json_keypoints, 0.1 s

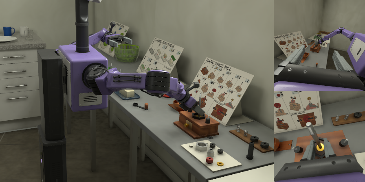R 591 -228 97, 75 6 -66, 8 -100 0, 30. L 371 323 344, 31 -95 -7, -95 -30 -7, 94. Base. Camera -345 -1723 784, 35 88 -32, 93 -36 3
{"right": {"points": [500.7, -234.3, 175.7, 588.8, -202.7, 96.5, 592.7, -252.7, 96.7]}, "left": {"points": [333.9, 436.4, 352.3, 316.8, 305.2, 340.2, 425.1, 339.9, 347.7]}, "base": [0.0, 0.0, 0.000]}

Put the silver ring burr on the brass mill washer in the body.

{"right": {"points": [490.3, -235.0, 207.3, 578.4, -203.5, 128.1, 582.2, -253.5, 128.3]}, "left": {"points": [333.6, 436.4, 352.4, 316.5, 305.2, 340.3, 424.8, 340.0, 347.9]}}
